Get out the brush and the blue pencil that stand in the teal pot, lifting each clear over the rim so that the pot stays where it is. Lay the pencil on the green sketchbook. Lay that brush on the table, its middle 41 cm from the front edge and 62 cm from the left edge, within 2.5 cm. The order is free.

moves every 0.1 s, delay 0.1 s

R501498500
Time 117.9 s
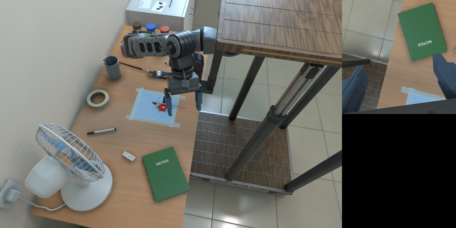C556 R512659362508591459402499479094e464655444

Re499494506
Re499481514
Re499472521
Re501467522
Re502468522
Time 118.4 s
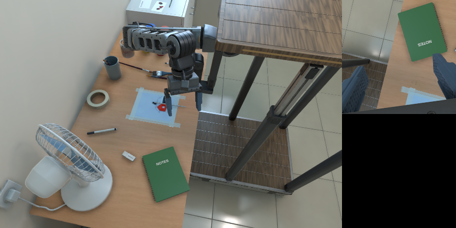C556 R512659362507591459402499479094e464644452

Re503474516
hold
hold
hold
hold
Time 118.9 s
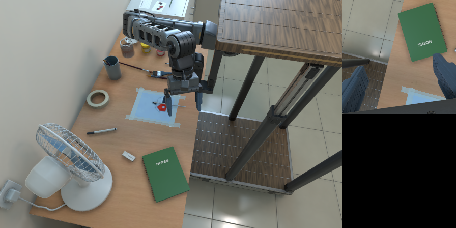C556 R512659362508591459402499479094e464638456

R497499500500502499500
R493499499500505498500
R488499499500509498500
R483498499499511497500
R478499500499514495500
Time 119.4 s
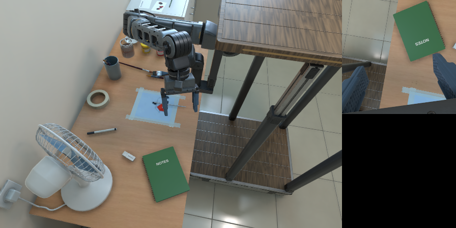C556 R506659361506591458400502490094e465639458

R474499502499517494497e502505518
R473499506500518494500e503502520
R473500509500518494496e503505522
R474500512499518493500e505506523
R475500514499518493500
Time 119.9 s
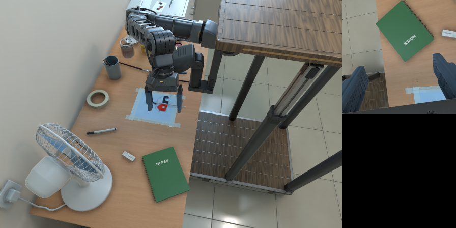C556 R492660365503589455404515523090e466642469

R477501517499518494500
R478500518499518494497
R479501519499518493500
R479501520499518493500
R480502521498518494500
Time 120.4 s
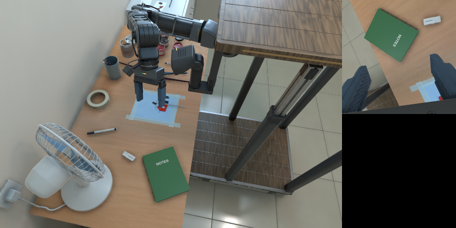C556 R479661375499588453419527552087e470646482

R482502522498518494500e511508526
R483502523498517493500e512507525
R483502524498517493497e513505524
R484502524498518493500
R484502524498518493500
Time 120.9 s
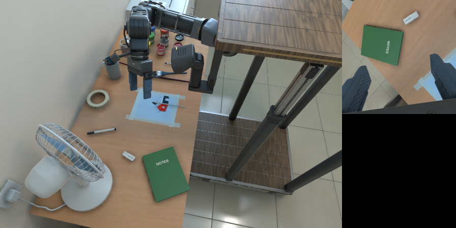C556 R470663387495587450445539574087e477651496

R485502525498518493500
R485502525498517493495
R486502525498517493500
R486503525498518493500
R487503525497518493500e517507521
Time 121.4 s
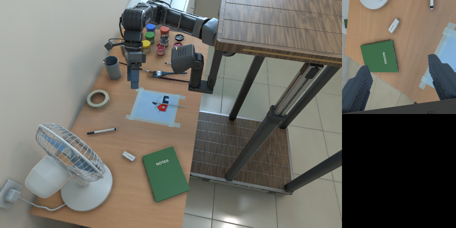C556 R461665401490585449478548585082e485656507

R487503525497517492500e517506520
R487503526497517492500
R487504526497517493496
R488504526497517493500
R488503526497517493495
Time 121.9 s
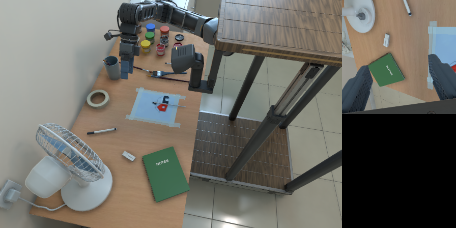C556 R454668415485584448513554583082e494660517

R488503526496518493500
R489504526496518492500e518507515
R489504526496517492500e518504515
R489504527496517493500e517507512
R489505527496517493500e517509511
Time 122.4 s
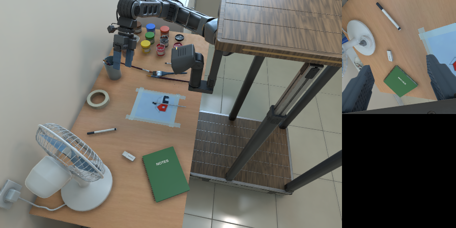C556 R448670429480582447546556569077e504664525

R489505526496517493497
R489505526496517493500
R489505527495517493500
R490505527495517492500
R490506526495517492500
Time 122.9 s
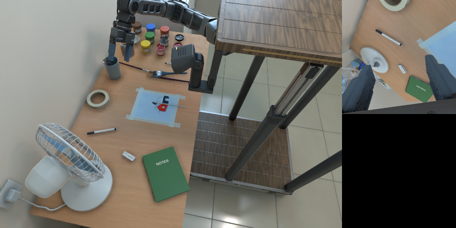C556 R441674444474581447572553545074e512669529

R489506526495517493500
R489507526495517493496e514505507
R490507526495517493500
R490507526494517493495
R489508526494516493500
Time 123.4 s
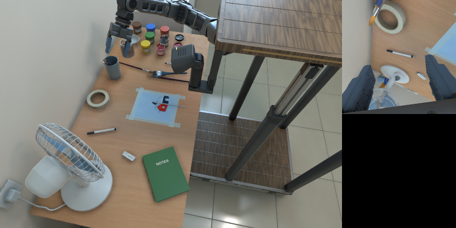C556 R436678458468579448589545514074e520673532

R489509526494516493500
R489509525494517493500
R489510525494517493500e510505503
R489511524494517493500
R489512523494516493497
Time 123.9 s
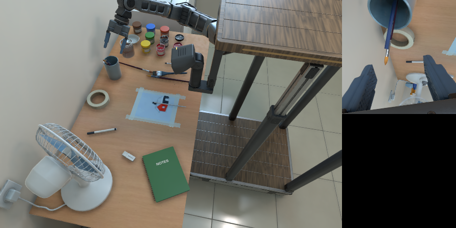C556 R429685472463577449593532480069e525677534

R489514520493516494500
R489515518494515494496
R491514514495513495500
R492511510496510496500
R495508506497507497500
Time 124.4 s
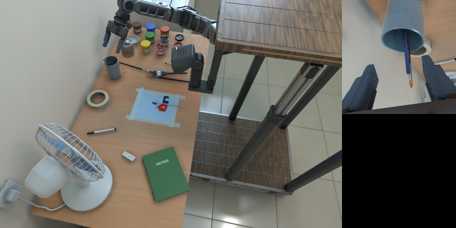C556 R424693481458576450587519455065e527683533

R497505503498505498500
hold
R500499500
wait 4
R501497499
R502497498
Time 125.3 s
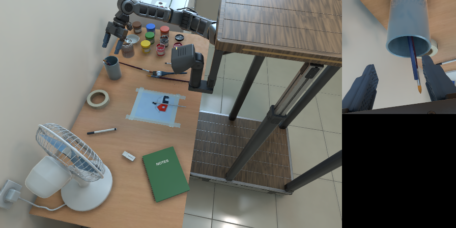C556 R422694482457576451585516451065e527684532

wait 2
R501498500
hold
R501498498500499500490
R500498493499498499500
R500498486499495497470e489493498
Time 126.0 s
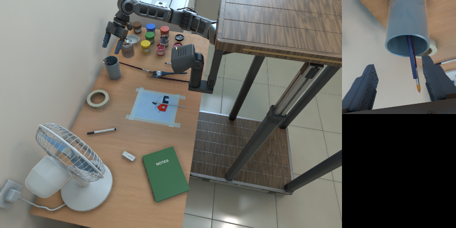C556 R423694481458576450586516451065e526684532

R500499480499492495500
R499502477499491495470
R496508476499492496500
R496511479500495497500
R497510485500498499500
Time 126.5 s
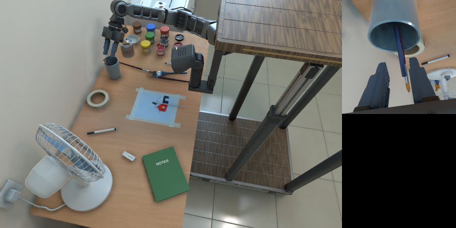C556 R421697470471578444593508463024e517682528

R498506492
R499502497
hold
hold
R501498500500500500476
hold
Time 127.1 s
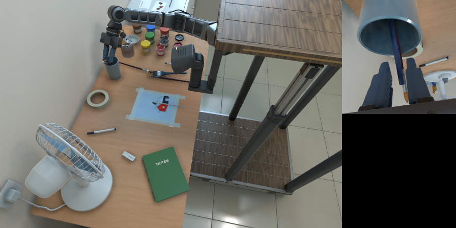C556 R420700468472578444593507464024e516683527

hold
hold
hold
hold
hold
hold
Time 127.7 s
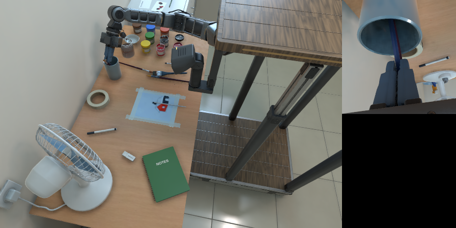C556 R420700468472578444593507464006e516683527

R501498499
R501493498
R500487497
R500478496e494485503
R500470495e492480503
R500463494e490478502
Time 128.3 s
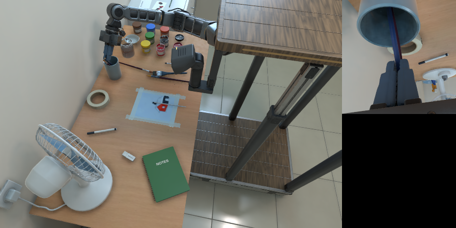C556 R420693467472578444593508464006e514678528

R499459492e488477500
R499457492e488475500
R499458493e488474499
R500463493e490476499
R500469494
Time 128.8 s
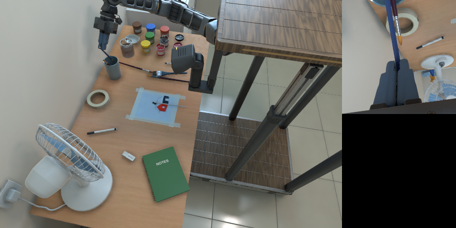C556 R419674463472578444593507464006e509667528

R500478496
R500485497
R501491498
R501496499
hold
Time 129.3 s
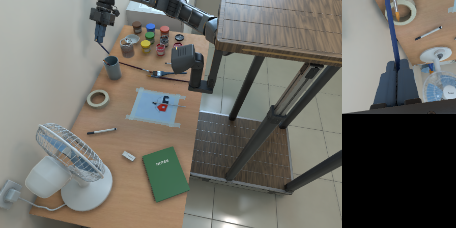C556 R419664461472578444593507464006e506660527

hold
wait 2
R505494496499501499500
R510489492498503497500
R515485485497505494500
R520483478496507492500
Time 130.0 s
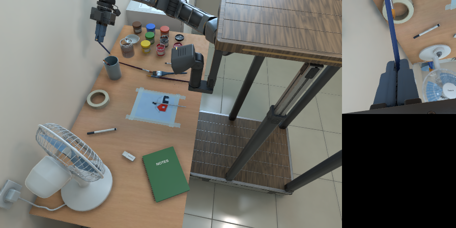C556 R421662459473577443592504461006e506659528

R525484469495508490500e498489500
R529487462494510488500e497490499
R530492456494511487500e495494497
R530497454494511486500e493498495
R529502453493510486500e491499493
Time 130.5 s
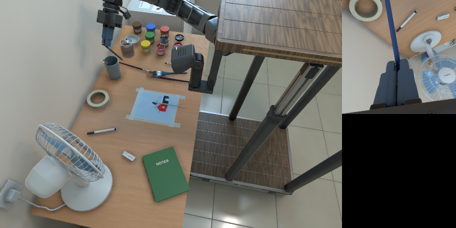C556 R435656440478577440582481446006e504654527

R528506453494510486500e490500493
R527510454495511486500e488500491
R526511454495511485500e485500487
R524513454495511485500e485501487
R524516454496511485500
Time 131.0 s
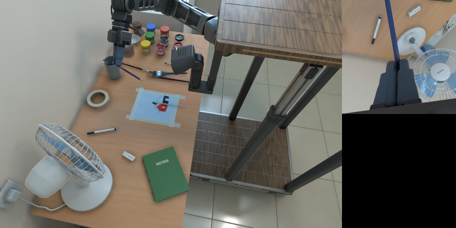C556 R449661415486575436561456434006e497654521

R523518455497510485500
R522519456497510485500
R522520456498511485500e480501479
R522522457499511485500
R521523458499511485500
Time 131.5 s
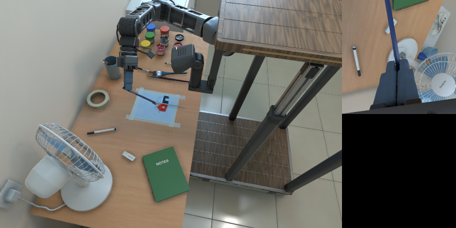C556 R459671393493575434535440428006e489655512

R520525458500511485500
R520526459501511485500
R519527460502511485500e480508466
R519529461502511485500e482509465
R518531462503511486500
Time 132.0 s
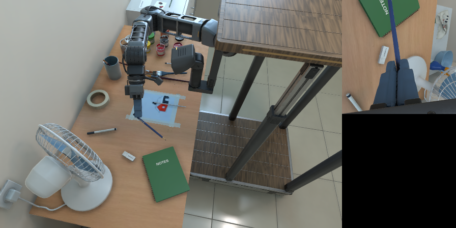C556 R470687368502576436499436423006e475659491

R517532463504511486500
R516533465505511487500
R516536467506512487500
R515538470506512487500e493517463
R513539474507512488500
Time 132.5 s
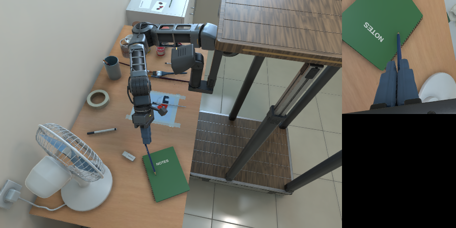C556 R478706349509580441466447422006e469669470

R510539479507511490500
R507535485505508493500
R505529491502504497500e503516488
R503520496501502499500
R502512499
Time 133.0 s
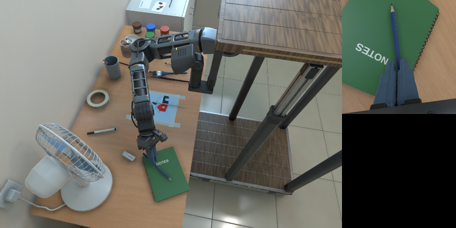C556 R482726340513584447449459424006e469678460

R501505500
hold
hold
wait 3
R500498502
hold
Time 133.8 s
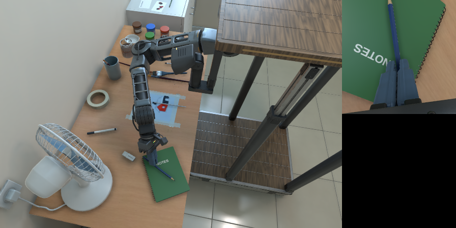C556 R482728340513584447448460424006e470679460

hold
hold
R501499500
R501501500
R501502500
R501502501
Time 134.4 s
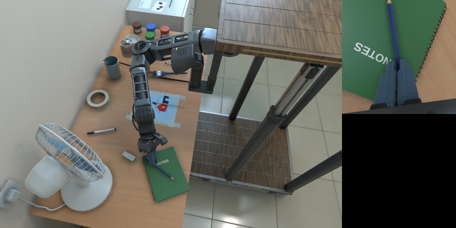C556 R482729340513584447448460425006e470680460

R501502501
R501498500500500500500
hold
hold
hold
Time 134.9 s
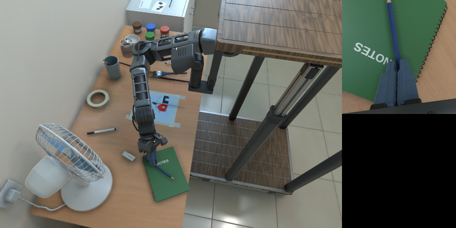C556 R482729340513584447448460425006e470680460

hold
hold
R501498501500500501511
R501497501
R501496501
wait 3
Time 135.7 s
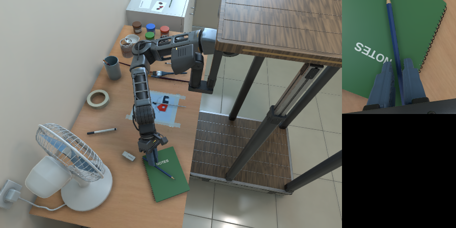C556 R482728340512584447448459425017e470679460

hold
hold
R500491501
R499483503500499500500
R495474508498498503500
R491468513496497506503e498483518
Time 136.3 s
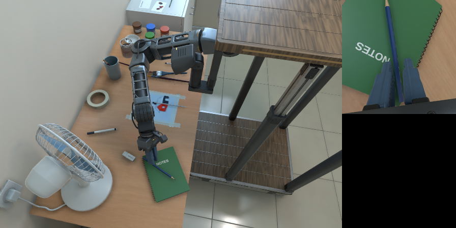C556 R481722342512583446450458424017e469677462

R485463520494495510500e500480528
R481462527493493514505e504481537
R478465534494492516500e508482543
R476468537495492517508e511482545
R476471540496493517500e514481544
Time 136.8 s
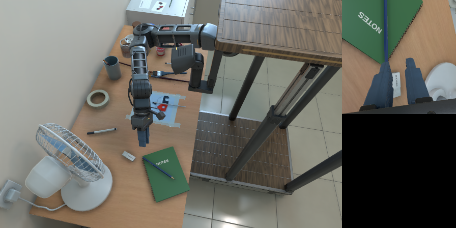C556 R470704357498578438473440425025e472666482

R477473542498493518500
R478476543500493518500
R478479544501494518504
R478481546503494518500e524481540
R479483547505494518500e526479540
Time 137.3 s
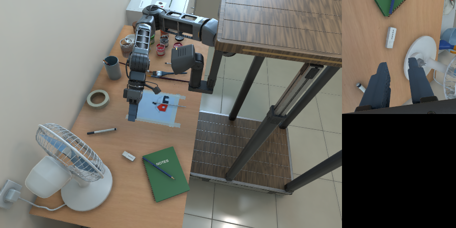C556 R458692381480575437504436423029e483657505

R481484548506494517500e528479537
R482485548507494517504e530483535
R483487549508494517500
R483489550509494516500e532483531
R484491551511494515500e533481528
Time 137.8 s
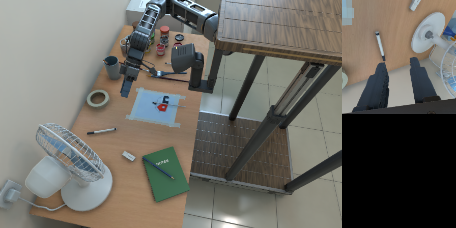C556 R448686407463574444531453417033e500647524

R485491552512495515504e534481525
R487492552512495514500e535484523
R487495553513494513500e536487522
R488495553514494513500e535487519
R489499553514494512505e534489516
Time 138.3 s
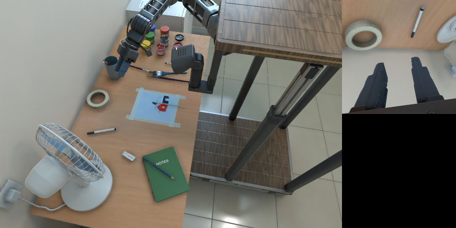C556 R441683436449574457549483414037e519639536

R490502553515494511500e532492514
R490504553515494511500e531494512
R490507550515495510500e527496510
R490512547515495509503e522498507
R491514537513496508500e516500505
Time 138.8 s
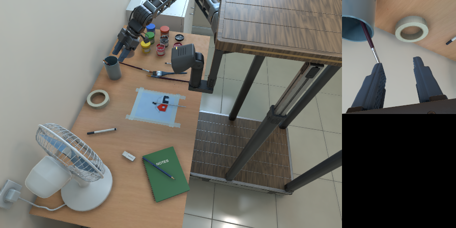C556 R435687463439574471558516420045e535636542

R492515528511497506500e510505504
R494512516508498504500
R496508508505499502500
R499504503
hold
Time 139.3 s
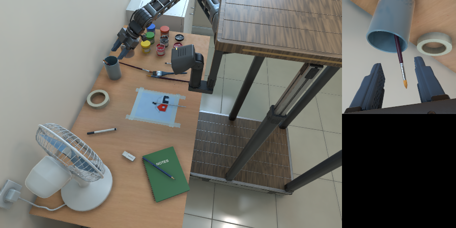C556 R432693472435573478559530425045e537639543

R501498499500500500500
hold
R500498499500500500494
R496499496
R491500491501499501483
R485501487
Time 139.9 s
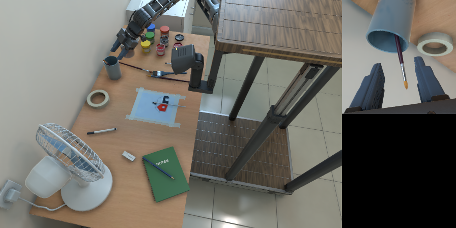C556 R430693471435573478560530426045e534639542

R481503484501499500479
R481507485501499500500
R483510488
R488509493e484506493
R492507496
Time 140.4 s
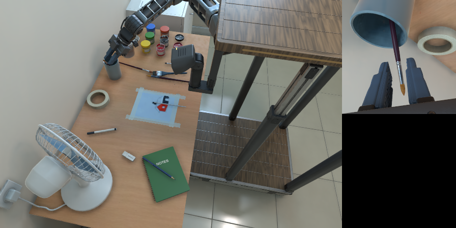C556 R420698464436573478561531427024e523643538

hold
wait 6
R501498499
hold
hold
hold
